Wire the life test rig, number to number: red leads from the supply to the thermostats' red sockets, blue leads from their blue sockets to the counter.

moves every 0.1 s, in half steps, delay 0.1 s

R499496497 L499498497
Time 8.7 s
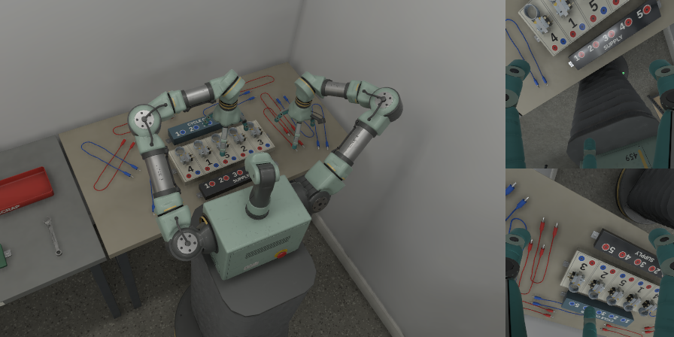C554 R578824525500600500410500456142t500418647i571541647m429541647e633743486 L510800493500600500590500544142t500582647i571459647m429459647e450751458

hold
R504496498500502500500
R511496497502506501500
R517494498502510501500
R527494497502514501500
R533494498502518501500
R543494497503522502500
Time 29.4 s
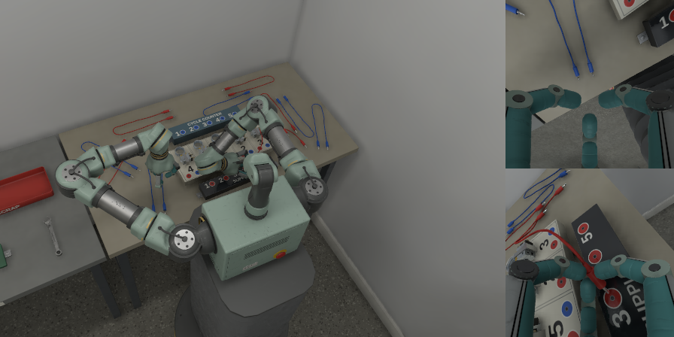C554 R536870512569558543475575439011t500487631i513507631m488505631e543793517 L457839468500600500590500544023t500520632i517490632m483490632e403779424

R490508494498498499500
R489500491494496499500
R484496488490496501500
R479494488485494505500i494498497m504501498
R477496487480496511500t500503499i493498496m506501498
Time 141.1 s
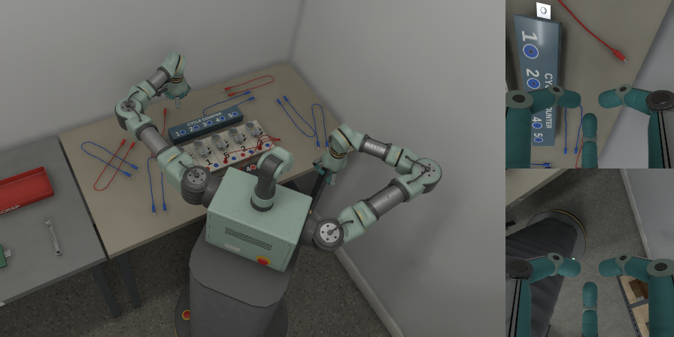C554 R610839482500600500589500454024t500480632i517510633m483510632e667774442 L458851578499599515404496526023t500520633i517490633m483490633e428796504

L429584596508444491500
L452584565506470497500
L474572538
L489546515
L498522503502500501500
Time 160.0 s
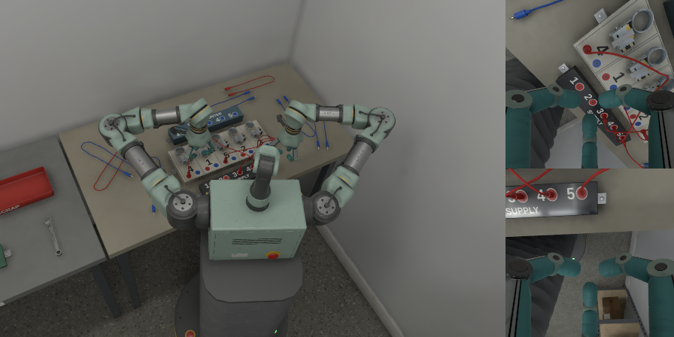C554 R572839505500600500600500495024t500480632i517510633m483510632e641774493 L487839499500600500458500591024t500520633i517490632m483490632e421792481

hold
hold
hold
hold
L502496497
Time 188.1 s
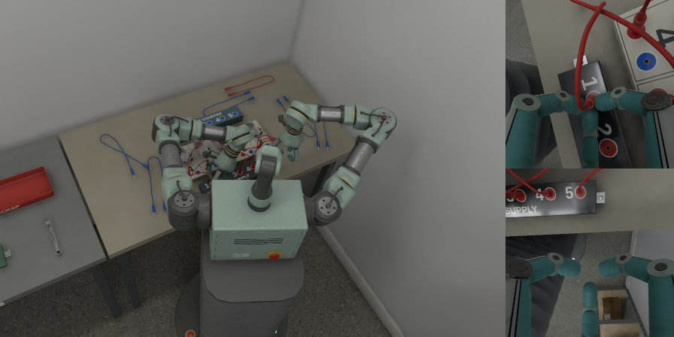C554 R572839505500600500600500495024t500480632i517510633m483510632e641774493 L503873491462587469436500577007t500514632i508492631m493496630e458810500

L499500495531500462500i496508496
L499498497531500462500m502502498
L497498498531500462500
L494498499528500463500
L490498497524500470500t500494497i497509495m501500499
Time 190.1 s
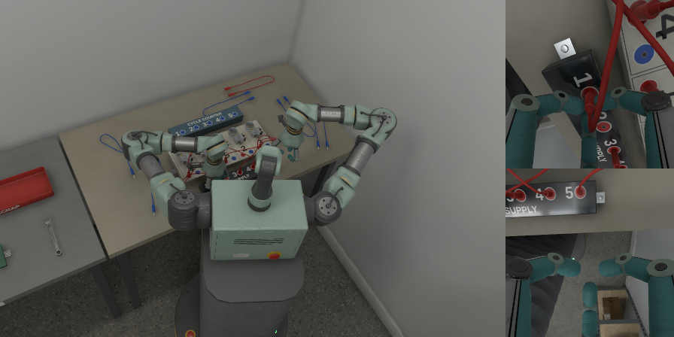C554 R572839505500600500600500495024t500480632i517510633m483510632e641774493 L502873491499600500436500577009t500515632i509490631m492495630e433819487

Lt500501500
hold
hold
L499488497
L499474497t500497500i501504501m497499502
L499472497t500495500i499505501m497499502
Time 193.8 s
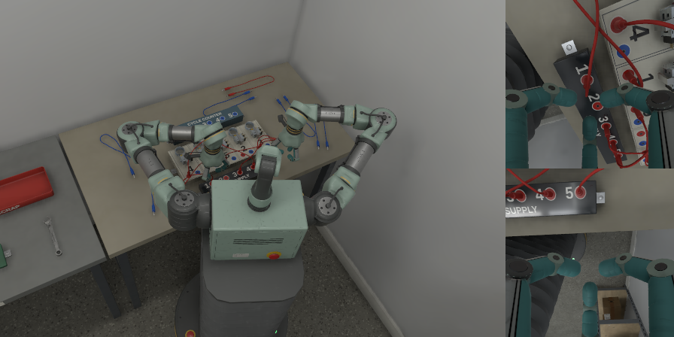C554 R572839506500600500600500495024t500480632i517510633m483510632e641774493 L500856492500600501436500577029t500521633i520488633m480489633e431809488

L438402532t500501499i499501499m501501499
L438432532t500493497i490506495m510506495
L451458525t500502502i502499503m498499503
L471480515t500498500i496502499m504502499
Lt500503503i504497504m495497504
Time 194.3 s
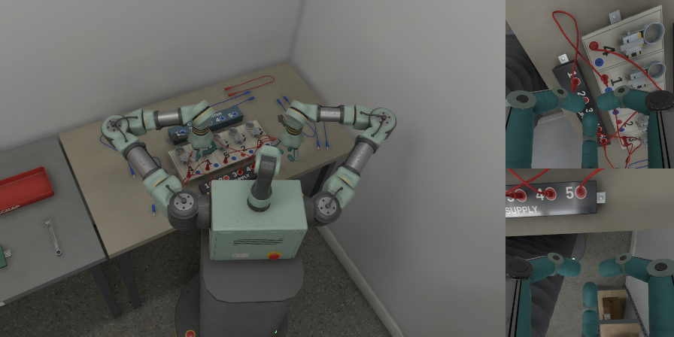C554 R572839505500600500600500495024t500480632i517510633m483510632e641774493 L488839498501600500436500577017t500518631i514492630m487493630e422794482

Li503498502
hold
hold
hold
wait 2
L504498498
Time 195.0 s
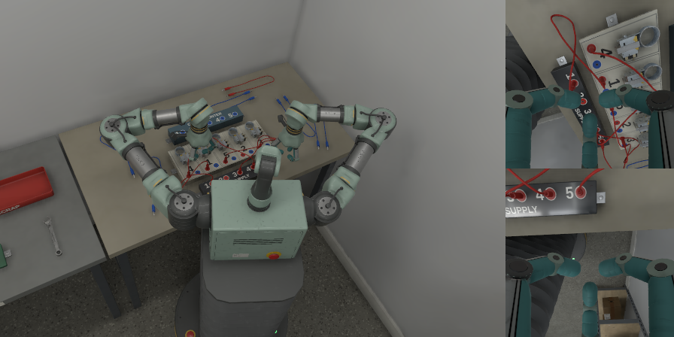C554 R572839505500600500600500495024t500480632i517510633m483510632e641774493 L487839499500600500436500577023t500520633i517490632m483490633e421794481

hold
hold
hold
hold
B500499501
B499497505
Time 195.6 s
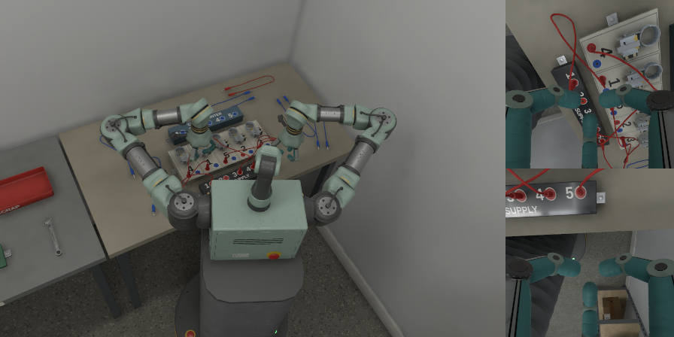C554 R572839505500600500600500495024t500480632i517510633m483510632e641774493 L488839499500600500436500577023t500520633i517490632m483490633e421794481

B499495513
B498491522
B498487530
B497484537
B497481545
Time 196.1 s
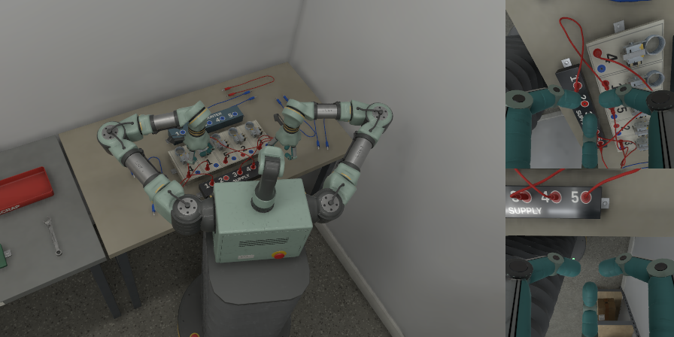C554 R569839507500600500600500502024t500480632i517510633m483510632e639774499 L485839495500600500431500572024t500520633i517490632m483490633e421794474

B497478552
B496476558
B496474563
B496471569
B496469574
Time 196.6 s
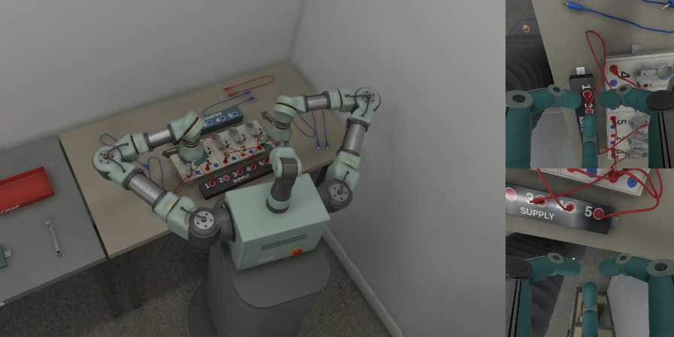C554 R560839511500600500597500523024t500480632i517510633m483510632e631774516 L481839482500600501417500556024t500520633i517490632m483490633e422794450

B495467578
B495466580
B496465583
B496464585
B495464586
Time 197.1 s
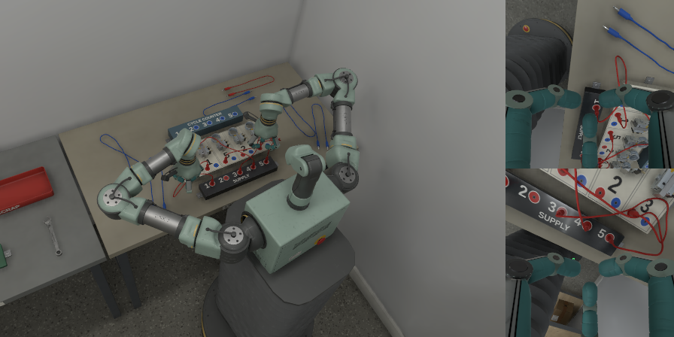C554 R547839514500600500587500550024t500480632i517510633m483510632e614774539 L480839463500600501405500530024t500520633i517490632m483490633e432794416

B495464585
B496464584
B496465583
B495466581
B495467578
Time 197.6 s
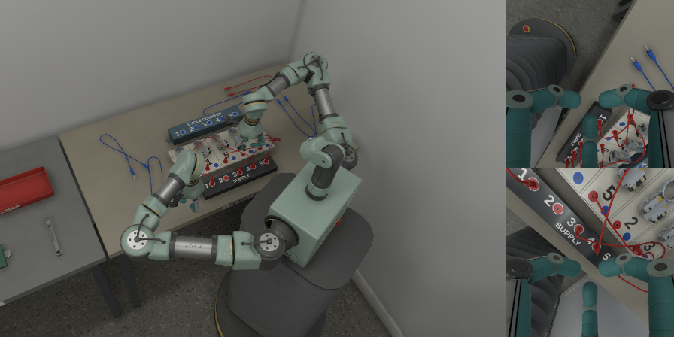C554 R532839513500600500567500574024t500480632i517510633m483510632e588774557 L484839443500600501400500499024t500520633i517490632m483490633e453794383

B496469574
B496471569
B496473564
B496475558
B497478552
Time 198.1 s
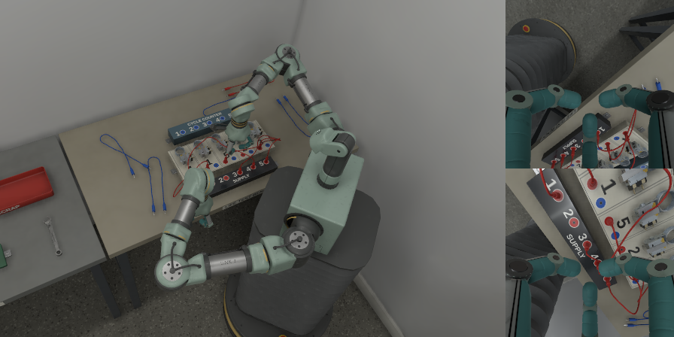C554 R521839508500600500546500589024t500480632i517510633m483510632e563774565 L492839429500600500404500474024t500520633i517490632m483490633e479794362

B497481545
B497484538
B498487530
B498491523
B499494515
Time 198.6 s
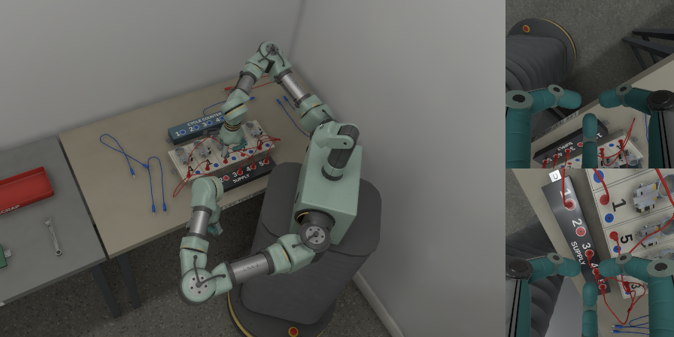C554 R516839504500600500532500595024t500480632i517510633m483510632e547774567 L498839422500600500408500460024t500520633i517490632m483490633e496794353

hold
hold
hold
hold
hold
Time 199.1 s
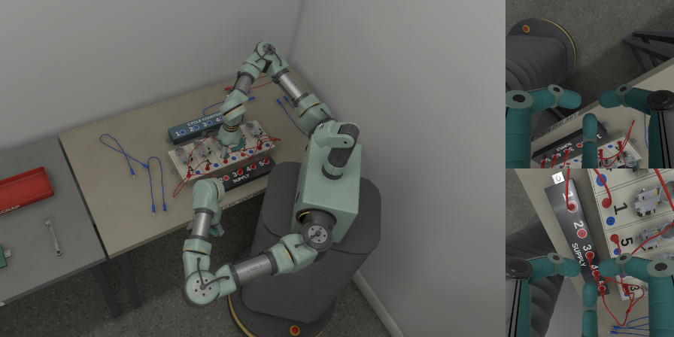C554 R515839504500600500531500595024t500480632i517510633m483510632e545774567 L499839421500600500409500458024t500520633i517490632m483490633e499794352

hold
R502500533502516501500
R499502571502534501500
R498506616502562504500
R497510648504584505500
R497512666505600507500
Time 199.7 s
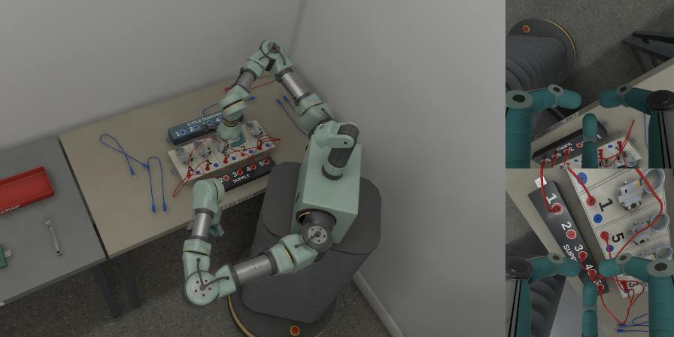C554 R514839513499600501546499589024t500480632i517510633m483510632e551775572 L499839420500600501409500458024t500520633i517490632m483490633e499794352

R498514674507608508500
R497516675506610510500
R497518675506610510500
R495520674505610512500
R497522675504610514500
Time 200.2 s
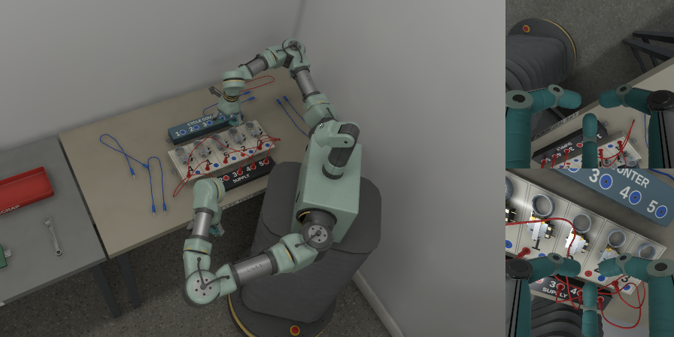C554 R513843549496600506594502533024t500480632i517510633m483510632e573783585 L499839421500600500409500458024t500520633i517490632m483490633e499794352

R496526677504608514500
R496528677503604515500
R495532674503600515500e522518506
R496536673502598517500
R495542670502592517500
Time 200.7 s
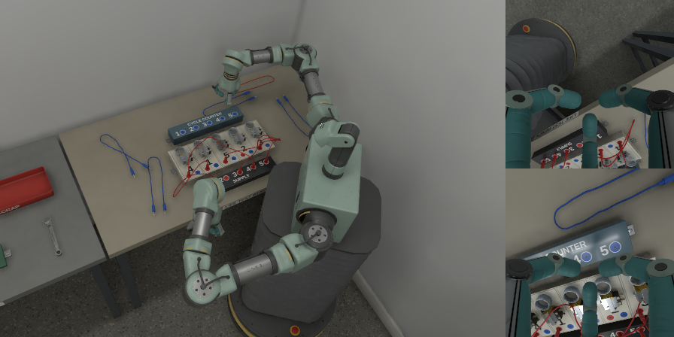C554 R511849586493599511590511458024t500480632i517510633m483510632e585790589 L499839421500600500409500458024t500520633i517490632m483490633e499794352

R495550667501582514500
R493562655502564513500
R495572635501544510500
R496574597503524506500
R497566558502510504500
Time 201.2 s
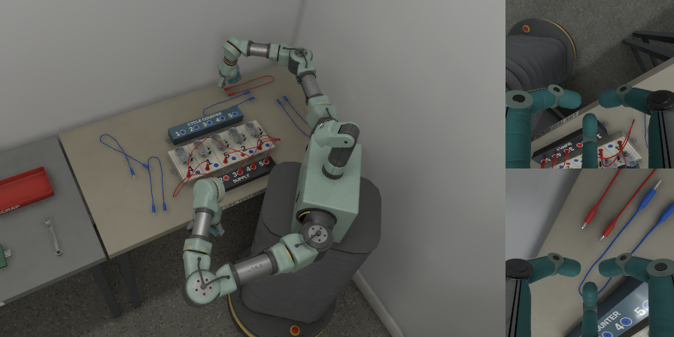C554 R510861621492598515553517417024t500480632i517510633m483510632e582795588 L499839421500600500409500458024t500520633i517490632m483490633e499794352

R497544526
hold
hold
hold
hold
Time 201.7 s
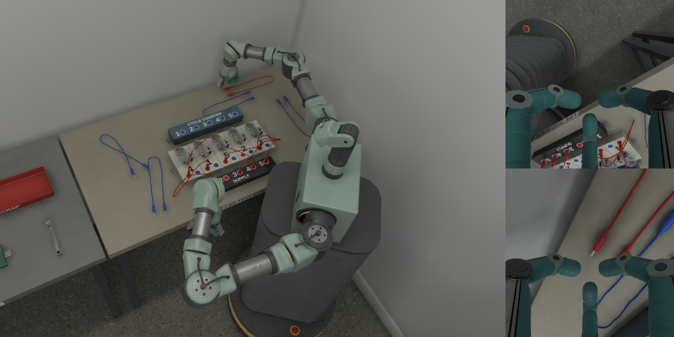C554 R509870629491598516548519415024t500480632i517510633m483510632e577799587 L499839421500600500409500458024t500520633i517490632m483490633e499794352

hold
hold
hold
R499494493
hold
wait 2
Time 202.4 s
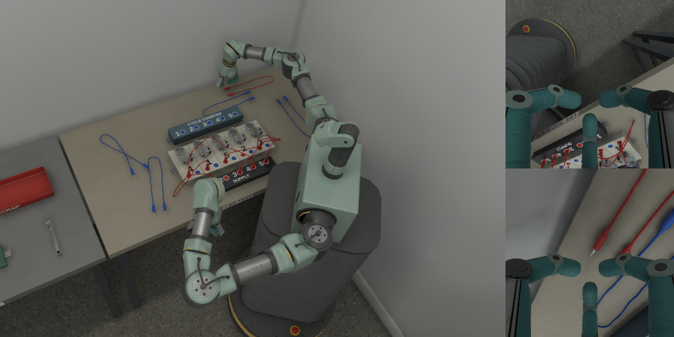C554 R509870628491598516549519415024t500480632i517510633m483510632e577799587 L499839421500600500409500458024t500520633i517490632m483490633e499794352

R513512501
R524528507
R534550513500498500500
R535560515
R529558514
R517548510
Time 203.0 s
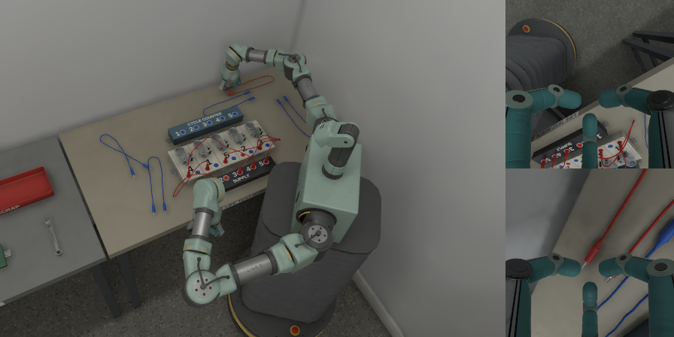C554 R513877630491598516549519415024t500480632i517510633m483510632e579802588 L499839421500600500409500458024t500520633i517490632m483490633e499794352

R507532504
R502522501t500505500i496498500m503498500
Rt500506500m504497500
R503504499i496497500
Rt500504500i496498500m504498500
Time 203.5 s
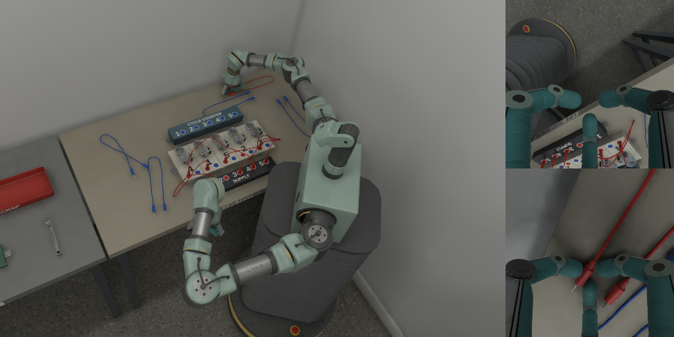C554 R515885632491598516549519415018t500484632i515509632m485509632e579805587 L499839421500600500409500458024t500520633i517490632m483490633e499794352

Rt500499500i498499500m500500501
Rt500501498i498499498m503498498
Rt500504496i496497496m505496496
Rt500506496i494496495m507495495
Ri495497497
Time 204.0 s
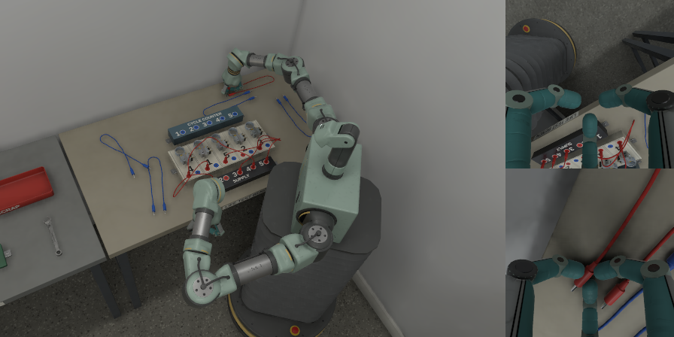C554 R515885632490598516549519415012t500485632i511507631m488507631e578806587 L499839421500600500409500458024t500520633i517490632m483490633e499794352

Ri496496498
Rm502495498
Ri498496498
hold
hold
